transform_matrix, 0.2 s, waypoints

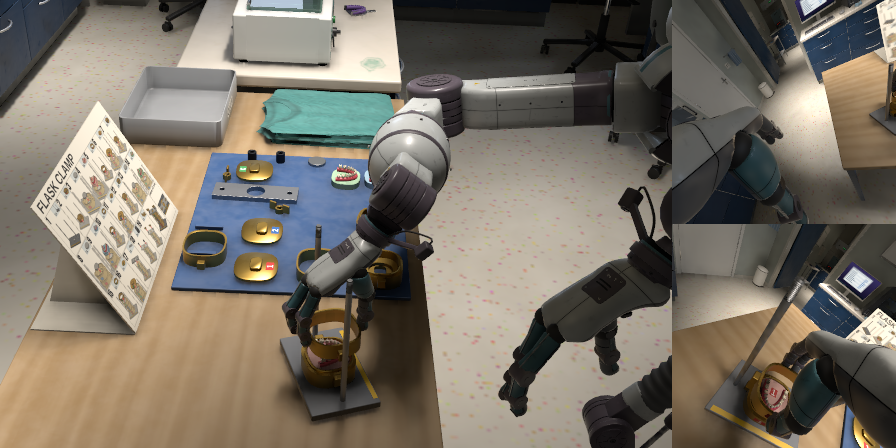R 740 150 110, -1 0 -100, 95 30 -1, 80, tips 22 8 153, 33 108 155, 9 108 155. L 476 492 321, 1 0 -100, -92 -39 -1, 119, tips 22 14 152, 30 -130 154, 6 -130 154. Base. Camera 792 1243 1019, -4 -84 -54, -100 2 4
right matrix: -0.297 0.955 -0.006 0.740 0.955 0.297 -0.003 0.150 -0.001 -0.006 -1.000 0.110; gripper: 0.080; thumb: 0.022 0.008 0.153; index: 0.033 0.108 0.155; middle: 0.009 0.108 0.155
left matrix: 0.388 -0.922 0.007 0.476 -0.922 -0.388 -0.001 0.492 0.004 -0.006 -1.000 0.321; gripper: 0.119; thumb: 0.022 0.014 0.152; index: 0.030 -0.130 0.154; middle: 0.006 -0.130 0.154
base: 0.000 0.000 0.000

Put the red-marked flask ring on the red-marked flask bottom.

right matrix: -0.297 0.955 0.000 0.743 0.955 0.297 0.005 0.150 0.005 0.002 -1.000 0.101; gripper: 0.065; thumb: 0.023 0.035 0.151; index: 0.032 0.095 0.155; middle: 0.009 0.095 0.153
left matrix: 0.388 -0.922 0.008 0.475 -0.922 -0.388 -0.002 0.491 0.005 -0.007 -1.000 0.322
